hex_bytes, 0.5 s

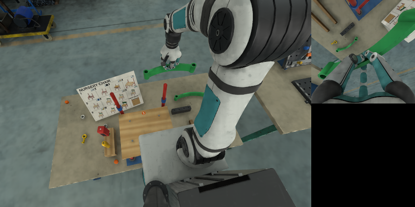R 77 570 537, 1 100 1, -20 -1 98, 14, tips 0 -2 146, 10 -2 149, 10 18 146, -11 18 146, -10 -3 148. Base. Head -12 62. Camera 1033, 0 88 47, 100 0 0

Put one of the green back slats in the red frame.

C4A59D51B800800800FFF80080080080080080080C7FE800800800800800800800800800800800800
